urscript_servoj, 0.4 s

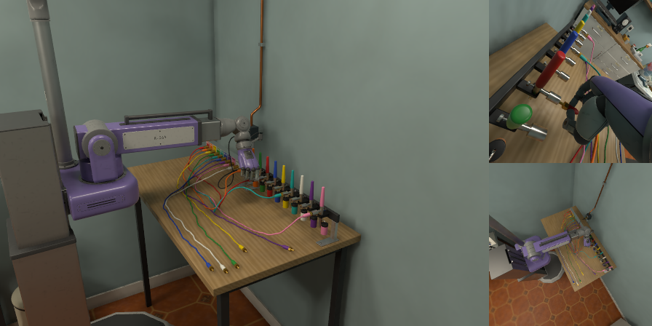R joints 5 88 61 -30 -91 94, 587 -134 102, 0 12 -99, -16 -98 -12, 0, tips 16 38 104, 19 57 103, 7 32 70, -8 29 64, -17 31 57. Torso joints 693. Base. Camera -190 -1332 742, 49 79 -36, 85 -53 0
servoj([0.0870, 1.5361, 0.061, -0.5243, -1.5928, 1.6399])
rq_move(255)
set_thumb([0.016, 0.038, 0.104])
set_index([0.019, 0.057, 0.103])
set_middle([0.007, 0.032, 0.070])
set_ring([-0.008, 0.029, 0.064])
set_little([-0.017, 0.031, 0.057])
set_torso([0.693])
set_base([0.000, 0.000, 0.0000])

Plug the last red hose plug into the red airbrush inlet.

servoj([0.0866, 1.5354, 0.067, -0.5242, -1.5922, 1.6409])
set_thumb([0.021, 0.063, 0.084])
set_index([0.025, 0.034, 0.083])
set_middle([0.007, 0.032, 0.071])
set_ring([-0.009, 0.029, 0.062])
set_little([-0.016, 0.031, 0.058])
set_base([0.000, 0.000, 0.0002])
